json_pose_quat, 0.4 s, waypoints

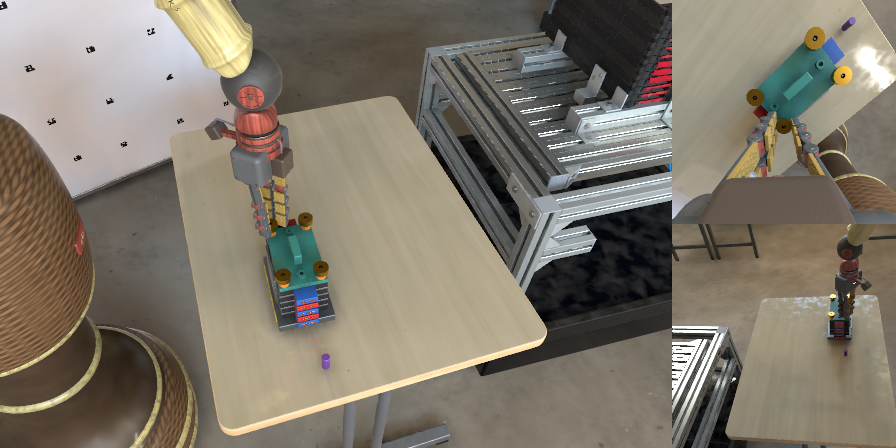R 534 -66 840, 1 0 -100, -60 -80 0, 23. Camera 512 -713 1538, 14 66 -74, 98 -20 1
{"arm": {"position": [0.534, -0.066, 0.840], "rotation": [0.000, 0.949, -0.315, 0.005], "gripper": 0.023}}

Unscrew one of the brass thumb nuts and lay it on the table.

{"arm": {"position": [0.534, -0.066, 0.841], "rotation": [0.003, 0.992, 0.122, 0.003], "gripper": 0.018}}
